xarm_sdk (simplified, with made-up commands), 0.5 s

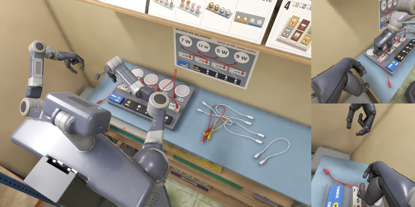R 494 302 146, -1 0 -100, 47 88 -1, 7, tips 18 31 107, 18 63 108, 6 43 74, -10 40 66, -22 39 60. L 435 477 210, -13 -35 -93, -94 35 0, 26, tips 15 -26 124, 23 -67 126, 7 -67 125, -10 -40 66, -21 -39 59. Base. Camera -112 -419 1202, 44 33 -83, 47 -88 -9
right.set_servo_cartesian([494.3, 302.3, 145.9, -179.7, -0.2, 151.9])
right.set_gripper_position(60)
right.move_thumb(17.6, 31.2, 106.5)
right.move_index(18.0, 62.6, 107.8)
right.move_middle(6.3, 43.3, 73.8)
right.move_ring(-9.8, 40.0, 65.9)
right.move_little(-21.6, 39.1, 59.6)
left.set_servo_cartesian([434.6, 476.9, 210.2, 180.0, -22.1, -110.4])
left.set_gripper_position(228)
left.move_thumb(14.6, -26.4, 124.2)
left.move_index(23.2, -67.2, 125.7)
left.move_middle(6.6, -67.0, 125.2)
left.move_ring(-9.7, -40.3, 65.6)
left.move_little(-21.1, -38.7, 59.1)
base.move(0.0, 0.0, 0.0)

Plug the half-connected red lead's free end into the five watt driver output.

right.set_servo_cartesian([493.9, 302.1, 113.3, -180.0, -0.1, 151.9])
right.set_gripper_position(61)
right.move_thumb(17.6, 31.0, 106.6)
right.move_middle(6.3, 43.4, 74.0)
right.move_ring(-9.9, 40.0, 66.0)
right.move_little(-21.4, 39.1, 59.7)
left.set_servo_cartesian([434.8, 477.3, 210.0, 179.9, -22.0, -110.3])
left.set_gripper_position(233)
left.move_thumb(14.7, -26.3, 124.2)
left.move_ring(-9.8, -40.4, 65.2)
left.move_little(-20.7, -38.9, 58.3)
base.move(0.1, 0.1, 0.0)
